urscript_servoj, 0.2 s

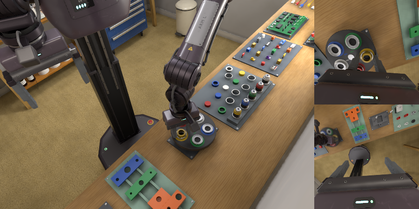R joints -28 136 49 124 -74 38 159, 394 -206 1258, 0 0 -100, 0 -100 0, 110. L joints 80 19 -111 83 -65 -7 139, 469 68 918, 0 0 -100, -27 -96 0, 42. Torso joints 883. Base. Camera 813 -184 1581, -58 29 -76, 55 83 -10
servoj([-0.4910, 2.3715, 0.8635, 2.1557, -1.2911, 0.6614, 2.7810]) # right
rq_move(0) # right
servoj([1.3930, 0.3240, -1.9324, 1.4406, -1.1341, -0.1182, 2.4229]) # left
rq_move(158) # left
set_torso([0.883])
set_base([0.000, 0.000, 0.0000])

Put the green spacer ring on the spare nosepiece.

servoj([1.3981, 0.3256, -1.9281, 1.4464, -1.1409, -0.1166, 2.4268]) # left
set_base([0.000, 0.000, -0.0002])
